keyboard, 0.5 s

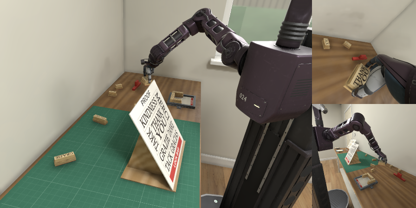R -22 436 1084, 0 100 -1, -39 1 92, 42, tips 13 1 105, 12 74 105, 5 37 56, -8 35 50, -18 34 45. Base. Camera 1363, 3 48 88, 100 -7 0

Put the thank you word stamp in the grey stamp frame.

> d113 f27 s5 e17 x15
